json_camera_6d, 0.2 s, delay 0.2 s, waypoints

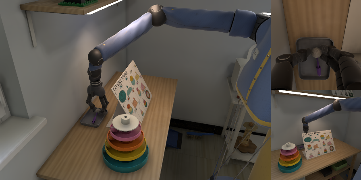R -235 121 1354, -2 86 50, 95 17 -25, 24, tips 0 -24 177, 15 21 178, -15 23 179. Camera 827, 2 -87 -50
{"arm": {"position": [-0.235, 0.121, 1.354], "rotation": [0.302, -0.474, 0.827, 0.953, 0.168, -0.251], "gripper": 0.024, "thumb": [0.000, -0.024, 0.177], "index": [0.015, 0.021, 0.178], "middle": [-0.015, 0.023, 0.179]}}

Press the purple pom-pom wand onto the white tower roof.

{"arm": {"position": [-0.231, 0.074, 1.309], "rotation": [0.486, -0.375, 0.790, 0.873, 0.174, -0.455], "gripper": 0.005, "thumb": [0.000, -0.001, 0.167], "index": [0.015, 0.006, 0.172], "middle": [-0.015, 0.004, 0.171]}}
